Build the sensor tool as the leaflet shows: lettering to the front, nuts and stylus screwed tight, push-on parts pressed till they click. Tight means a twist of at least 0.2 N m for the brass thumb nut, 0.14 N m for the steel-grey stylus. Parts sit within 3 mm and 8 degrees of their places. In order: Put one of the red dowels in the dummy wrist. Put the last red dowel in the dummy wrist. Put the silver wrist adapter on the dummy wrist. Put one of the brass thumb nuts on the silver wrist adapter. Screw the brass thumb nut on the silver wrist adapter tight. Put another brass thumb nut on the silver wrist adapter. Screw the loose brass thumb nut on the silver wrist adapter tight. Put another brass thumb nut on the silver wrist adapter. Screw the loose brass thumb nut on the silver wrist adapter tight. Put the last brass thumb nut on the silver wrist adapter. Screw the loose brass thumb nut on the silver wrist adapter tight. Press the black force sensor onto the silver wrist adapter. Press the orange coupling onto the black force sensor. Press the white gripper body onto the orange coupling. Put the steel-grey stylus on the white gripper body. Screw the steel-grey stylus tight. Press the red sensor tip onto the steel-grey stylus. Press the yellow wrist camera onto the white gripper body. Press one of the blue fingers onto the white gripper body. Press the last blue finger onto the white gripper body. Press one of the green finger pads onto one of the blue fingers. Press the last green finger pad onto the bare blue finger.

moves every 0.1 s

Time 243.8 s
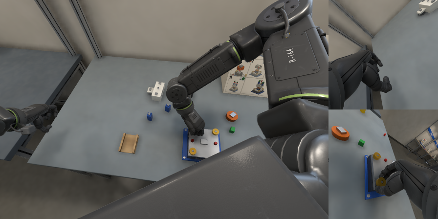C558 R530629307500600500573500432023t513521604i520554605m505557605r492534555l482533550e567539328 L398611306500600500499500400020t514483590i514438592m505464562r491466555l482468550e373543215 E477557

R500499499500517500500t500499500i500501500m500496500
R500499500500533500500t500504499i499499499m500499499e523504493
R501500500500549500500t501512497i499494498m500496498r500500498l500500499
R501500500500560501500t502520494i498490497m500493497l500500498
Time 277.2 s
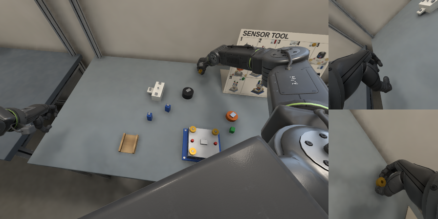C558 R554641407500600500477500597024t513520604i520557605m505556606r491534556l482533550e581563321 L398611305500600500499500400020t514483590i514438592m505464562r492466555l482468550e373543215 E477557

R500499499t500503500i500495500m500494500
Rt500499500i500495500m500500499
Ri500495500
Rt500506499i500498499m500496498l500500499
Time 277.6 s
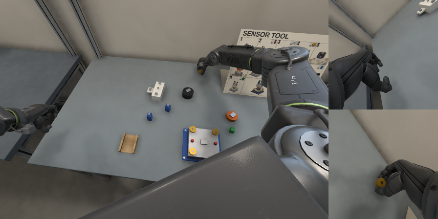C558 R554641407500600500477500597023t513518605i520553606m505555605r491534556l482533550e581563321 L398611305500600500499500400020t514483590i514438592m505464562r491466555l482468550e373543215 E477557

Rt501515497i499496498m500491498r500500498l500500498
R500498498t501513497i499497498m500493498l501500498
R498492494501497500500t501513497i499496499m499494498r500500497l501500498
R495485487501491500500t501514496i499495498m499493497l501501498
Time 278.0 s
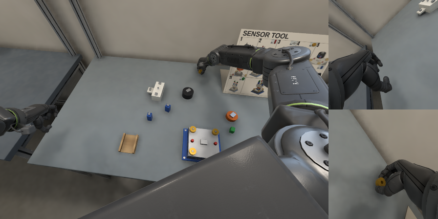C558 R554640406500600500476500597020t513521604i520554605m505554605r492534553l482533548e582562321 L398611305500600500499500400020t514483590i514438592m505464562r492466555l482468550e373543215 E477557

R489479471500477500500t501515496i499494498m499491497r500500498
R483476455500464500500t501516496i499493498r500500498l500500498
R478475442499452500500t501517495i499492498m500490496r500500498l500500498
R475476435499446500500t501520494i499491497m500489495r500500498
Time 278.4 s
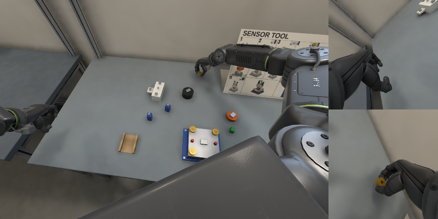C558 R549633393501600500442501582020t514521604i520553605m505553606r492533551l482533546e592559315 L398611305500600500499500400020t514483590i514438592m505464562r492466555l482468550e373543215 E477557

R473477432499442501500r500500498l500500498
R473478430499441501500r500501498e521496482
R472479429499440502500r500501498l500501498e514495488
R472480429499440502500
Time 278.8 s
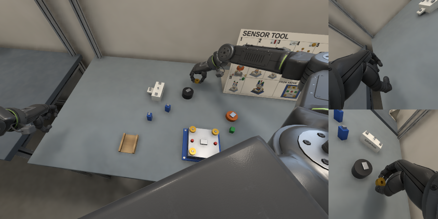C558 R541627372502600501405501532019t513521604i520553605m505553605r492534549l482534544e600557309 L398612306500600500499500400020t514483590i514438592m505464562r492466555l482468550e373543215 E477557

R472481429499440502500
R473482429499440501500
R473483429499440500500r500501499l500501499
R473483429498440500500
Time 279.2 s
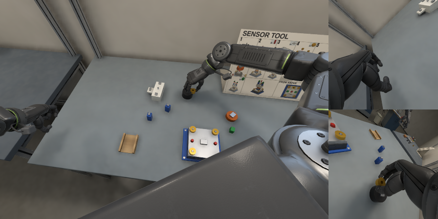C558 R532622351501600502405501469019t513521604i520553605m505553605r492535548l482535543e601556308 L398612306500600500499500400020t514483590i514438592m505464562r492466555l482468550e373543215 E477557

R473483429498440500500e486498514
R473484428498440500500
R473485428498440500500
R473485428499440500500e469492526
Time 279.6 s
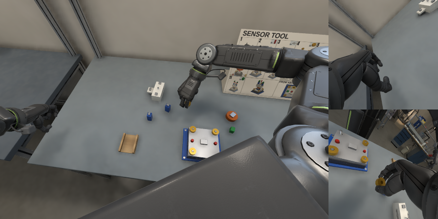C558 R523617329500600501442501419019t513521604i520553605m505553605r492535547l481535543e597556312 L398611306500600500499500400020t514483590i514438592m505464562r492466555l482468550e373543215 E477557

R473486429499439500500e459482532
R473487429499439500500e448470537
R474488429499440499500e436462537
R475490431499442499500e423457535
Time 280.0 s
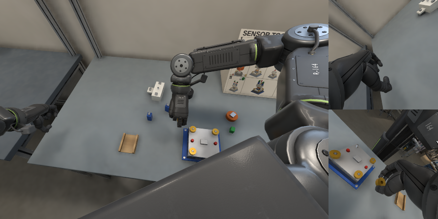C558 R514613307499600501503501400019t513521604i520553605m505553605r492535547l481535542e583549322 L398611306500600500499500400020t514483590i514438592m505464562r492466555l482468550e373543215 E477557

R480494439499449499500e420458527
R485499451499459499500e427464519
R492501468499474499500e449476510
R497501483499486499500t500521494i498492498m500489495r500501500
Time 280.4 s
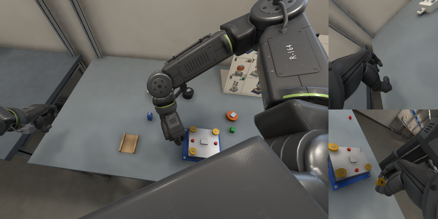C558 R510613293500600501542501409019t513521604i520552605m505553605r492535547l481535542e562537329 L398611306500600500499500400020t514483590i514438592m505464562r491466555l482468550e374543215 E477557

hold
hold
hold
hold
hold
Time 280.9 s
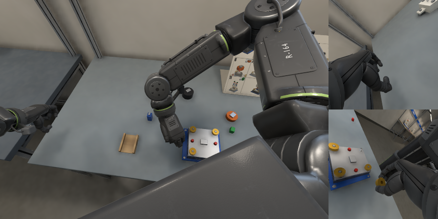C558 R509613291500600500547500412019t513521605i520553605m506553605r492536547l481535542e558537329 L398612305500600500499500400020t514483590i514438592m505464562r492466555l482468550e373543215 E477557

hold
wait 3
B500500497
B501501490
B503502478
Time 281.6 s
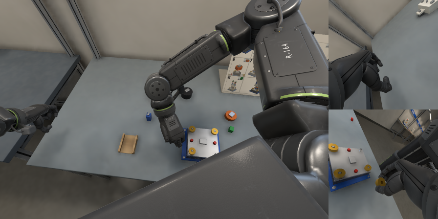C558 R509613291500600500547500412019t513521605i520553605m506553605r492536547l481535542e558537330 L398612306500600500499500400020t514483590i514438592m505464562r491466555l482468550e373543216 E477557

R501500500 B505503466
B506504455
B507505446
B508506437
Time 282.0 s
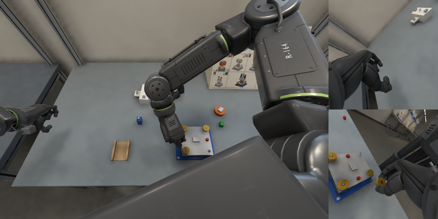C558 R509613292500600500547500412019t513521605i520553605m506553605r492536547l481535542e556537330 L398612306500600500499500400020t514483590i514438592m505464562r491466555l482468550e374543212 E477557

B510507429
B510507423
B511507420
Rt501521493i499493498m499488494 B511507418
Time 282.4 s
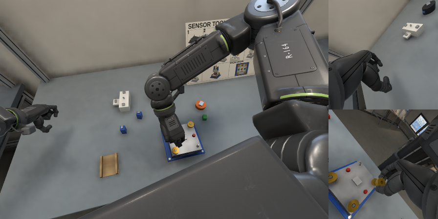C558 R509613292500600500547500412019t513521605i520553605m506553605r492536547l481535542e556537331 L398612306500600500499500400020t514483590i514438592m505464562r492466555l482468550e374543211 E477557

R502500499 B511508418
B511508420
B510507423
B510506428
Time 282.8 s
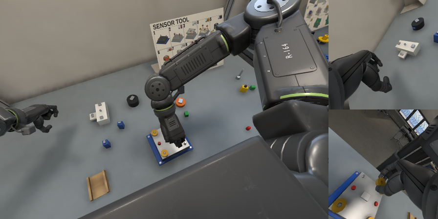C558 R510613291500600500547500412019t513522604i520553605m506553605r492536547l481535542e556537331 L398612305500600500499500400020t514483590i514438592m505464562r492466555l482468550e374543212 E477557

B509506436
B508505444
B506504454
B504503464
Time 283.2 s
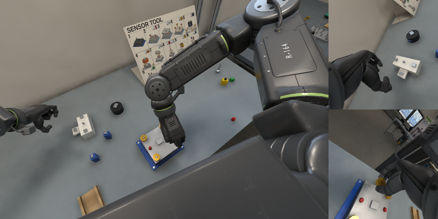C558 R509613291500600500547500412019t513522604i520553605m506553605r492536547l481535542e557537330 L398612305500600500499500400020t514483590i514438592m505464562r492466555l482468550e374543213 E477557

B503503476
B501501488
hold
hold
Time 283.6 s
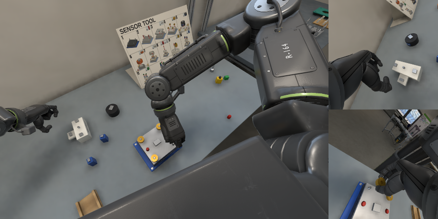C558 R509613291500600500547500412019t513522604i520553605m506553605r492536547l481535542e558537329 L398612305500600500499500400020t514483590i514438592m505464562r491466555l482468550e373543215 E477557

hold
hold
R501505500500504500500
R500511500500507500500
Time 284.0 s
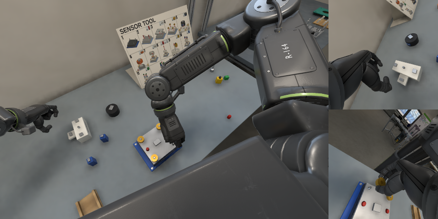C558 R509614292500600500545500411019t513522604i520553605m506553605r492536547l481535542e558537329 L398612306500600500499500400020t514483590i514438592m505464562r491466555l482468550e373543215 E477557

R500519501500512500500
R500524501500513501500
R501525501501511501500
R501522500500507501500
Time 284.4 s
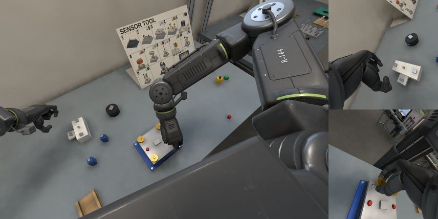C558 R509621292500600500534500406019t513522604i520553605m506553605r492536547l481535542e560541330 L398612305500600500499500400020t514483590i514438592m505464562r492466555l482468550e373543215 E477557

R501514500
R501507499500502500500
hold
hold
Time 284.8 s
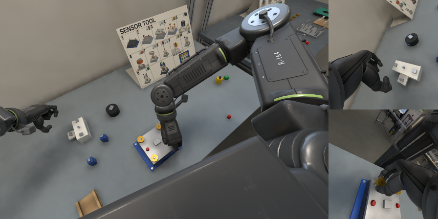C558 R509624292500600500531500405019t513522604i520553605m506553605r492536547l481535542e560544330 L398612305500600500499500400020t514483590i514438592m505464562r491466555l482468550e373543215 E477557

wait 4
R501500500501500501500
R501501500e498497500
R501503499
R501503499
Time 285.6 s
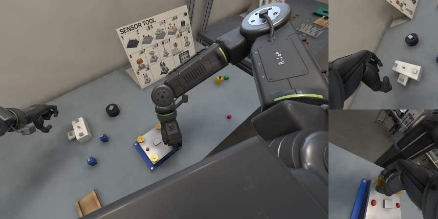C558 R509625292500600500531501405019t513522604i520553605m506553605r492536547l481535542e560543330 L398612306500600500499500400020t514483590i514438592m505464562r492466555l482468550e373543215 E477557

R500504499
R501503500
R501503499
Rt502520494m499487494
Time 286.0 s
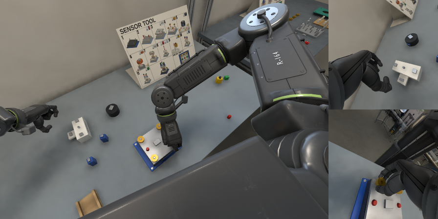C558 R509626292500600501531501405019t513522604i520553605m506553605r492536547l481535542e560544330 L398612306500600500499500400020t514483590i514438592m505464562r492466555l482468550e373543215 E477557

hold
hold
hold
R501502500
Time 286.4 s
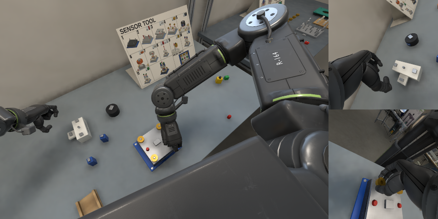C558 R509626292500600501531501405019t514522604i520553605m505553605r492536547l481535542e559544330 L398612306500600500499500400020t514483590i514438592m505464562r491466555l482468550e373543215 E477557

R500504500
R500506500
R500506500500502500500
R500505500500515500500e516510498
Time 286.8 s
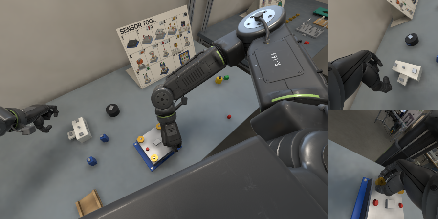C558 R509627292500600500531500405019t514522604i520553605m505553605r492536547l481535542e559545330 L398612306500600500499500400020t514483590i514438592m505464562r492466555l482468550e373543216 E477557

R500503500500531500500e532514493
R501501500500547501500
R501500500500557501500t499519494i498491497
R501499500500563501500e562511476 Le500500502
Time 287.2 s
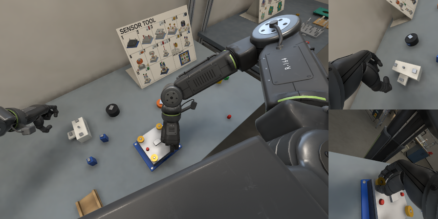C558 R509628292500600501499501400019t514522604i520554606m505553605r492536547l481535542e571549327 L398612306500600500499500400020t514483590i514438592m505464562r491466555l482468550e373543216 E477557

R501499500500565501500e561512471
R501499500499563501500e556513469
R501499500499560501500
R501499500499552502500
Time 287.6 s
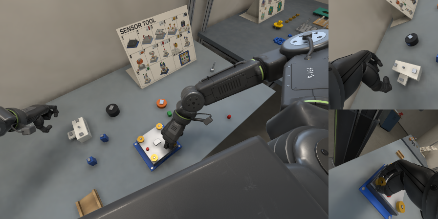C557 R509629292501600501430501428019t513522604i520554605m505554605r492536547l481535542e588552319 L398612306500600500499500400020t514483590i514438592m505464562r492466555l482468550e373543216 E477557

R501499500500542502500
R501499500500528502500
hold
hold
